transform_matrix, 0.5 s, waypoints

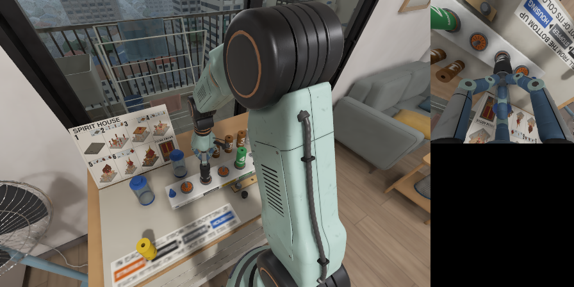R 427 -85 199, 1 1 -100, 7 100 1, 12, tips 0 -14 146, 13 7 146, -12 7 146. Base. Camera 34 161 749, 56 -43 -71, -61 -79 0
matrix: -0.998 0.070 0.007 0.427 0.070 0.998 0.005 -0.085 -0.006 0.006 -1.000 0.199; gripper: 0.012; thumb: 0.000 -0.014 0.146; index: 0.013 0.007 0.146; middle: -0.012 0.007 0.146
base: 0.000 0.000 0.000

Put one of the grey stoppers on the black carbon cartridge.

matrix: -0.998 0.069 0.006 0.425 0.069 0.998 0.005 -0.085 -0.006 0.006 -1.000 0.182; gripper: 0.000; thumb: 0.000 -0.004 0.142; index: 0.002 -0.001 0.139; middle: 0.001 0.001 0.139
